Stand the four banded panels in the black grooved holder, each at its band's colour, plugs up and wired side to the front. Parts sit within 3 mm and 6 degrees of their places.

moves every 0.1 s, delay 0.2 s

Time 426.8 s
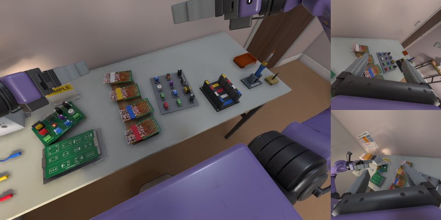C559 R506538332412535531542530586094e616572295 L440564318540539583588460476094e368554206 E475559

hold
B496500500
B486500500
B472500500
B458500500
B448500499
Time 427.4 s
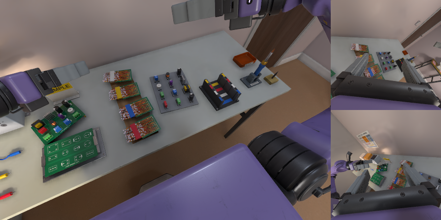C559 R506538332412536530542531585094e617572293 L440564317541540582588459476094e369554204 E475559

B441500499
B437500499
B437500500
B442500500
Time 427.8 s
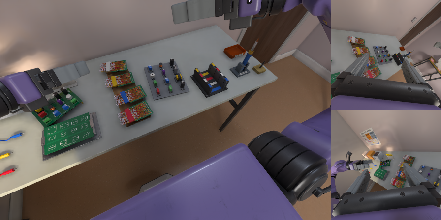C559 R506538332412535531542530586094e616572295 L440564318540539583588460476094e368554206 E475559

B449500500
B459500500
B471500500
B486500499
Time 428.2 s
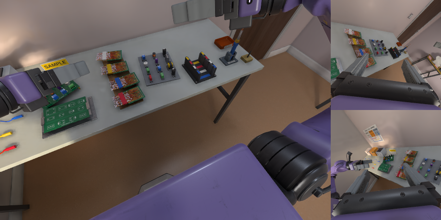C559 R506538332412535531542530586094e615572296 L440563318540539583588460476094e368554207 E475559

B497500496
B502500489
B502500478
B502500466
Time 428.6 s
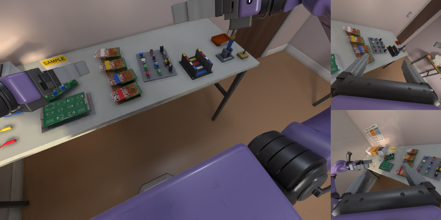C559 R506538332412535531542530586094e616572295 L440564318540539583588460476094e368554206 E475559

R503499497 L503499498 B503500456
B504500447
B505500439
R500500502 L500501502 B506500432
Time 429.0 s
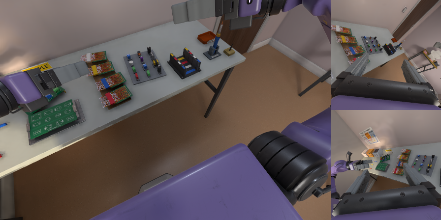C559 R506538332412535531542530586094e616572296 L440563318540539583588460476094e368554206 E475559

B506500427
B506500423
L501499500 B506500419
R501500499 B506500417
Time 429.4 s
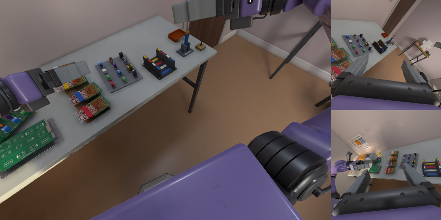C559 R506538332412535531542530586094e616572295 L440564318540539583588460476094e368554206 E475559

B506499417
B506499420
B506500423
R500500500 B506500427
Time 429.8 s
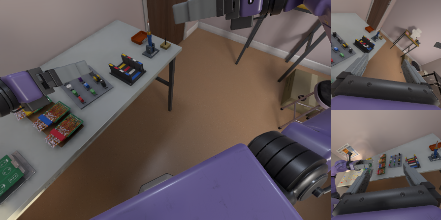C559 R506538332412535531542530586094e616572295 L440564318540539583588460476094e368554206 E475559

B506500432
B505500439
R499500500 B504500448
B503500457
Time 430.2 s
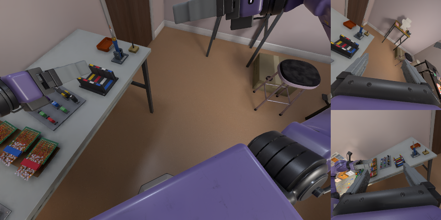C559 R506538332412535531542530586094e616572295 L440564318540539583588460476094e368554206 E475559

B503500468
L499500499 B502500478
R498500500 L498500499 B501500489
hold
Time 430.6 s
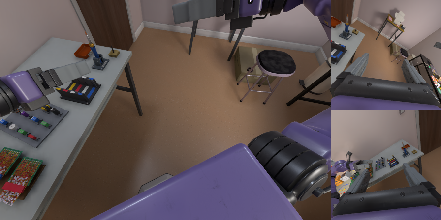C559 R506538332412535531542530586094e616572295 L440564318540539583588460476094e368554206 E475559

hold
hold
hold
hold
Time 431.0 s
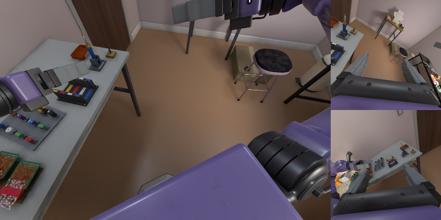C559 R506538332412535531542530586094e616572295 L440564318540539583588460476094e368554206 E475559

E503499
E519496
E547490
E581483
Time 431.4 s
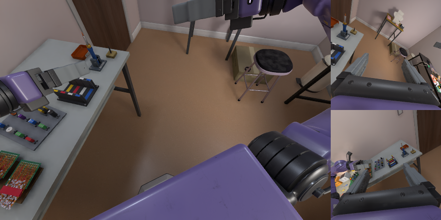C559 R508538332412535532543530585094e617572293 L441564319542539582588460474094e367554208 E476559

E612476
E634471
E643468
E638469
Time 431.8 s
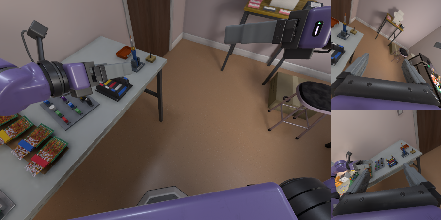C554 R545539318432535564573530561094e631574239 L479565332571539559571460442094e368556260 E499554

E619474
E589481
E553489
hold
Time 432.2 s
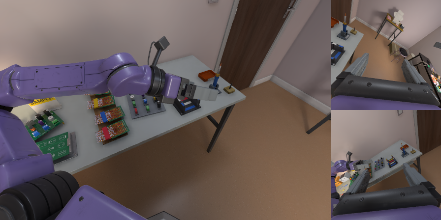C547 R582542280474535590594530515094e616576168 L533567325591539515531460414094e400558320 E530547

hold
hold
hold
hold
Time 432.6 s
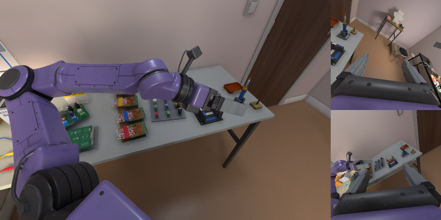C546 R586542272482535592595530507094e610576158 L541568322592539507524460411094e408558328 E535546

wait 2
L501497504502500499500
L502491512506500496500
L504483525513500492500
L505474539521499488500
L504465552531499485500
L500458564540498483500
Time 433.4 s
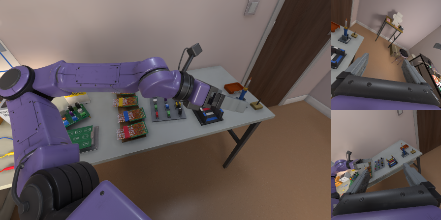C546 R586542272482535592595530507094e610576158 L542564326594534510522466408094e407559328 E535546

L494454572549497483500
L485454576558496485500
L476459577567495489500
L467469574574494494500
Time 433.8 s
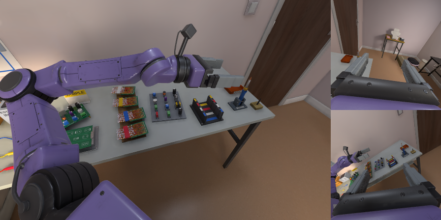C546 R586542272482535592595530507094e610576158 L542551347597508521521507402094e406561327 E535546

L461485569580494501500e490510494
L455505562583495509500
L450527556585496518500
L445549550584498527500
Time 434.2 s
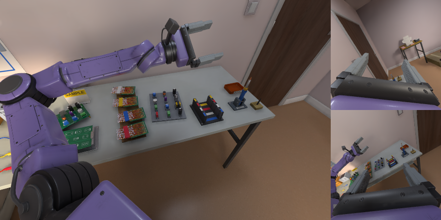C546 R586542272482535592595530507094e610576158 L532541371596482522528576441094e403564325 E535546

L437567548582501534500
L428583546577504541500
L416595546570507547500
L403604544560510551500
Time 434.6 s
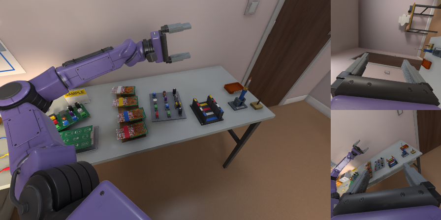C546 R586542272482535592595530507094e610576158 L514556388599495512501595531094e399568323 E535546

L391608539549513554500
L382605531538516555500
L379596522527517553500
L380584512518516549500
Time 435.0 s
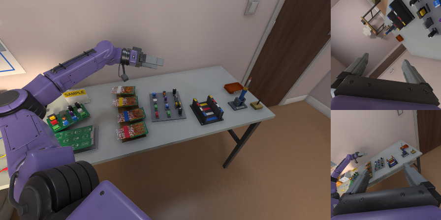C546 R586542272482535592595530507094e610576158 L482590402590542513468543584094e396573319 E535546

L388570504510515544500
L402555497505513537500
L420541494501511530500
L442528493500508521500
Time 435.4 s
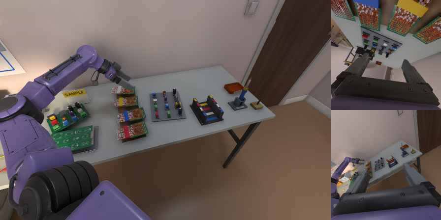C546 R586542272482535592595530507094e610576158 L444617407559580512472506596094e394576318 E535546

L465516495499505513500
L484507497
hold
L500499500
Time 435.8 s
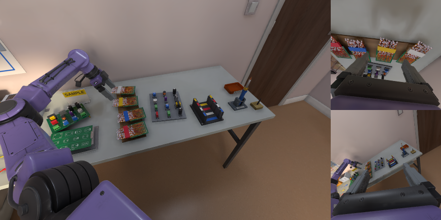C546 R586542272482535592595530507094e610576158 L424627405539592508480500598094e393577317 E535546

hold
hold
hold
hold
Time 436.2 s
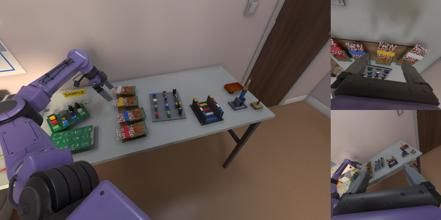C546 R586542272482535592595530507094e610576158 L424627405538592508480500598094e393577317 E535546

hold
L501499500
hold
hold
L501500500
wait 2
L503508501500500500491
L505516503
L508524504
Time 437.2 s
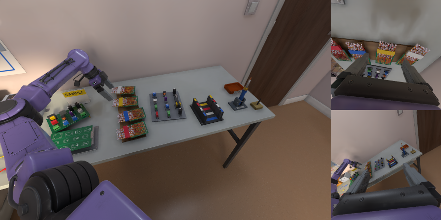C546 R586542272482535592595530507094e610576158 L424627405538592508480500598094e394576317 E535546

L509528504
L510527504
L509525503501499501500
L509522503
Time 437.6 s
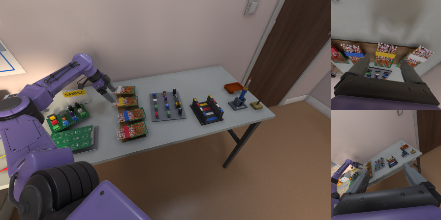C546 R586542272482535592595530507094e610576158 L427635406538592507480500598085e395575319 E535546

L508520502
L508518502500500500500
L507516501
L505513501
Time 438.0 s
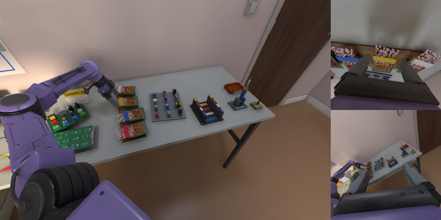C546 R586542272482535592595530507094e610576158 L430642407537592508480499598085e397574321 E535546

L504510501
hold
hold
hold
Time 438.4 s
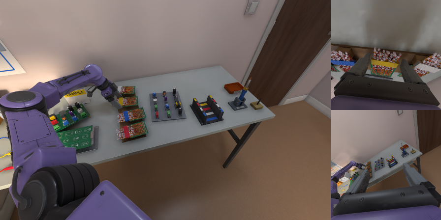C546 R586542272482535592595530507094e610576158 L431646407538592508480500598085e399573323 E535546

hold
L500500500500500500494
hold
L500500500500500500494
hold
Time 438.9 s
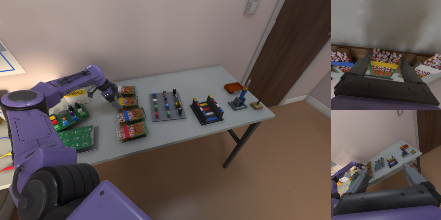C546 R586542272482535592595530507094e610576158 L432647407538592508480500598079e399573323 E535546

L500500499500500500494
hold
L500494500500500500494
L500484500
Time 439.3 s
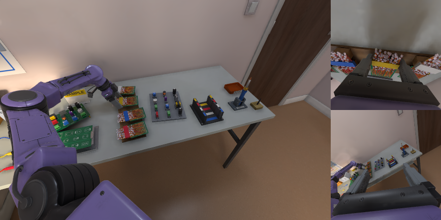C546 R586542272482535592595530507094e610576158 L432647407538592508480500598074e399574323 E535546

L505471500501501501500
L514460500503504504500
L525456500505507509500
L536458500508510513500
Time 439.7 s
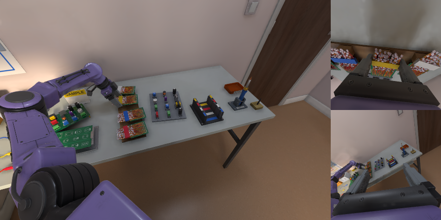C546 R586542272482535592595530507094e610576158 L432641407537592508480499598074e397573321 E535546

L543465499509512516500
L547471499510514517500
L549476500511514518500
L549479500511515518500
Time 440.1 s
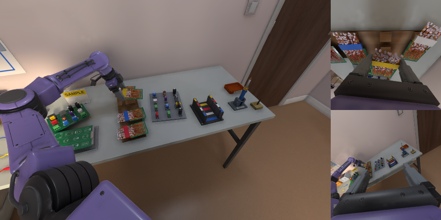C546 R586542272482535592595530507094e610576158 L444628407525596513492489599074e399569323 E535546

L549482500511514518500
L549485500510514517500
L549487500510514517500
L549488500510514517500
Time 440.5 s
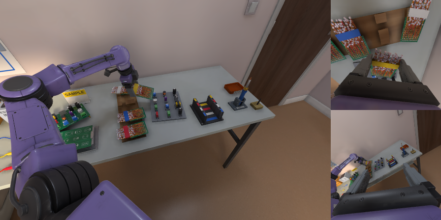C546 R586542272482535592595530507094e610576158 L460621407507597522512477597074e408560328 E535546

L550489500511514517500
L550489500511514517500
L550489501511514517500
L550488501511514518500
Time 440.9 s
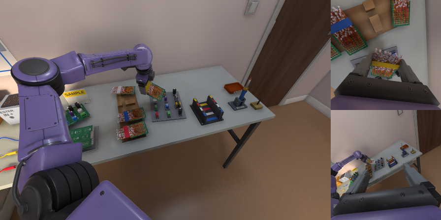C546 R586542272482535592595530507094e610576158 L476617407493594534532470590074e421551333 E535546

L550489501511514518500
L551489501511514518500
L551489500510514517500e553492504
L551489501510514517500e553496502
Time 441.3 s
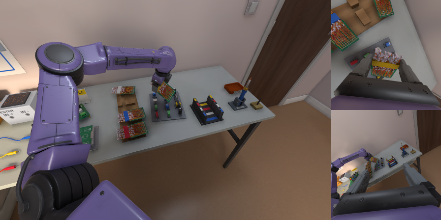C546 R586542272482535592595530507094e610576158 L492614407480586547552469579074e439545335 E535546

L551489501510515517500e552498499
L551490501511515518500e553500496
L551489500511514518500e553504494
L552490500511514518500
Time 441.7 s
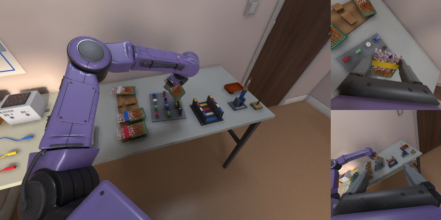C546 R586542272482535592595530507094e610576158 L509611408473575560570473566074e456544335 E535546

L552490500511514517500
L552491500511514517500
L552491501511514517500
L552493500510514517500
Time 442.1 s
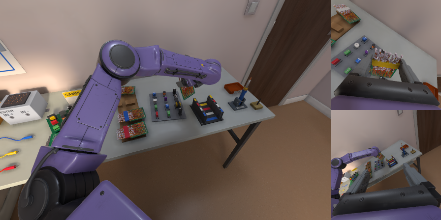C546 R586542272482535592595530507094e610576158 L526607408469561573584481551074e474547332 E535546

L549495500510514516500e541522487
L544497500509512515500e535524487
L533501500507509511500e525521490
L521506500505506507500
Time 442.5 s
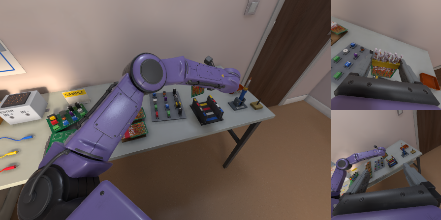C546 R586542272482535592595530507094e610576158 L543605408471546584593494536074e488554327 E535546

L510509500
L504508500501502502500
L501505501
hold
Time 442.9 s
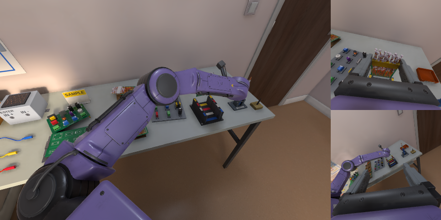C546 R586542272482535592595530507094e610576158 L550607408473539588596500529074e493558326 E535546

hold
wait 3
L499500499
hold
hold
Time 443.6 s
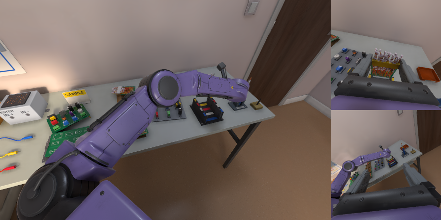C546 R586542272482535592595530507094e610576158 L550608408474539588596500529074e493559326 E535546

L499500500
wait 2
L501502498501500499500
L502505497501501498500
L502506497
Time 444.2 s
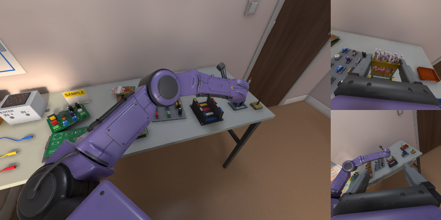C546 R586542272482535592595530507094e610576158 L550608408474539588596500529074e493559326 E535546

L501506498
L500508499
L500512499
L500515500
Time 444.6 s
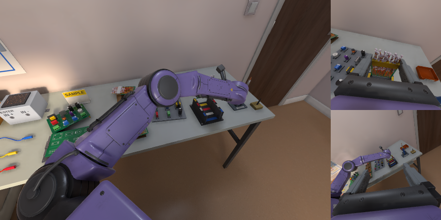C546 R586542272482535592595530507094e610576158 L550610407475539589596498528074e493559326 E535546

L500518500
L500521500
L499523500
L499522500
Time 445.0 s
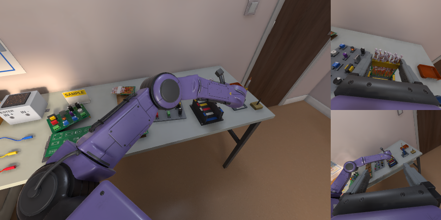C546 R586542272482535592595530507094e610576158 L550616407475539589596498528074e494562326 E535546

L499521500
L500517500e502514501
L500513500
L500508500
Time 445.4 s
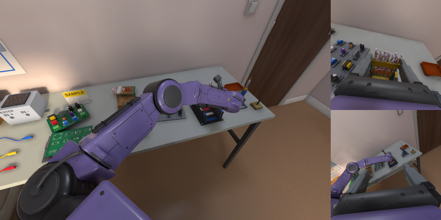C546 R586542272482535592595530507094e610576158 L550623407475539589596498528074e495566325 E535546

L499504500
hold
hold
hold
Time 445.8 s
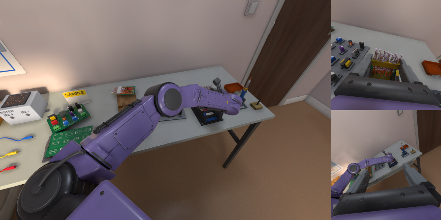C546 R586542272482535592595530507094e610576158 L550625407475538589596498528074e495568326 E535546

L500501500499500500511
hold
hold
hold
L500499498
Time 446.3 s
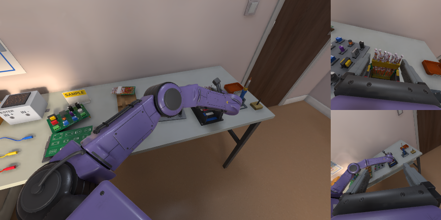C546 R586542272482535592595530507094e610576158 L550625407475539589596498528085e495568326 E535546

L502494491
L503489482500499499500
L496486472498496496500
L484486465495493492500
L471490464492489487500e473460508
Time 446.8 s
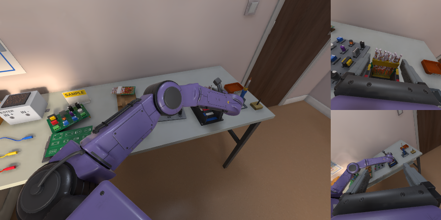C546 R586542272482535592595530507094e610576158 L551623404475539588596498528085e495564325 E535546

L462495467490487484500e465462511
L456500471489486483500e460467512
L454503474489485482500e458470511
L453504476489484482500e455474510
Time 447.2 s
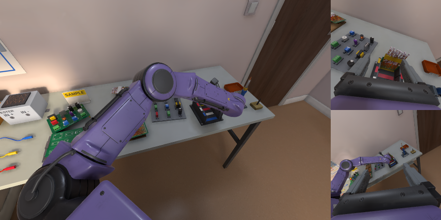C546 R586542272482535592595530507094e610576158 L542620393472550582591487539085e485551329 E535546

L453504478489484482500e453478509
L453505479488484483500e450482509
L453506481488484483500
L453506481488484483500
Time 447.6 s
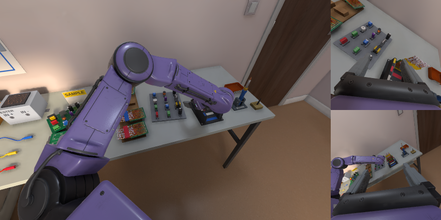C546 R586542272482535592595530507094e610576158 L527621385471565570579475555085e470543332 E535546

L452506482489484483500
L452506482489484483500e438497502
L453506482489483482500e435502500
L453506482489483482500e433507497
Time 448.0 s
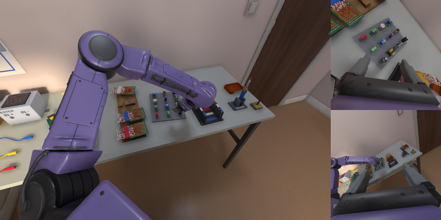C546 R586542272482535592595530507094e610576158 L512623379474578556563469571085e451539333 E535546

L453506482489483483500e432511493
L453505482489484483500e430518489
L453505482490484483500e427525484
L454505482490483483500e427535480
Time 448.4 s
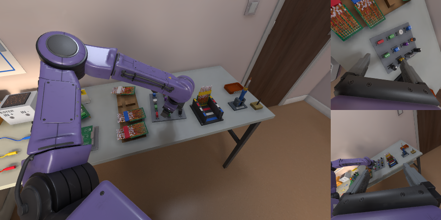C546 R586542272482535592595530507094e610576158 L496625373482589542542468585085e429542332 E535546

L454505482490483483500e427549475
L455505481490483483500e427575470
L456505481490484483500
L457505481491484483500e449615455
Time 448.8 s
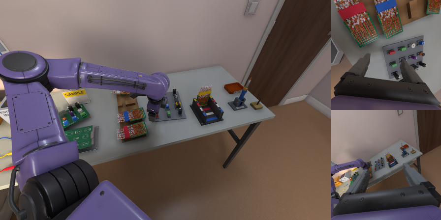C546 R586542272482535592595530507094e610576158 L481626368494595530519472594085e404557324 E535546

L457506481491484483500e466607447
L454506482491482484500
L451505481491482484500
L452506481492482484500
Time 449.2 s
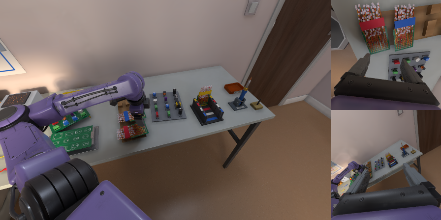C546 R586542272482535592595530507094e610576158 L468627362510598520498481598085e390593308 E535546

L453507480493483484500
L457508482493484486500e501538443
L464509484494486488500
L477511489495490491500
